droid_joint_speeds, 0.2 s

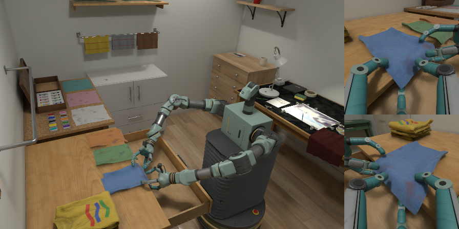R joints 105 21 -134 73 -101 -12 -18, 746 -38 804, 64 66 -40, 48 -74 -46, 66, tips 0 -41 146, 35 20 146, -35 20 146. L joints 104 26 -131 75 -104 -9 -21, 747 73 805, 66 -64 -39, -46 -76 46, 65, tips 0 41 146, 35 -20 146, -35 -21 146. Torso joints 139. Base. Camera 1115 1023 1822, -40 -76 -50, -89 44 4

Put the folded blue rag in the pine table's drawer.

[0.00, 0.01, 0.01, 0.01, 0.00, 0.01, -0.01, 0.60, 0.000, 0.026, 0.000, -0.021, -0.010, 0.000, 0.019, -0.010, 0.000, 0.00, 0.02, 0.02, 0.02, 0.00, 0.03, -0.03, 0.60, 0.000, -0.021, 0.000, -0.021, 0.011, 0.000, 0.021, 0.011, 0.000, 0.000, 0.000, 0.000, 0.00]
